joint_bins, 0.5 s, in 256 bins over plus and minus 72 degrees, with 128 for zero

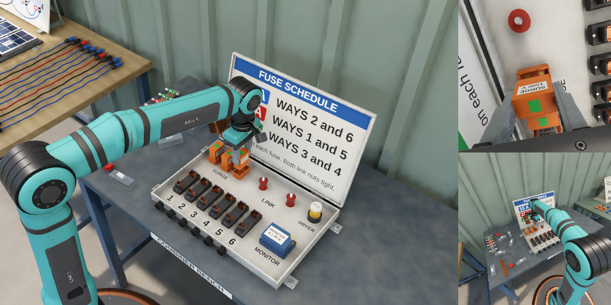R joints 29 0 102 0 78 -99, 575 -291 83, -1 0 -100, -94 34 1, 43. Camera -330 -598 1032, 67 26 -70, 35 -94 -1

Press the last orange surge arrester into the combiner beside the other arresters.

128 128 128 128 128 128 77
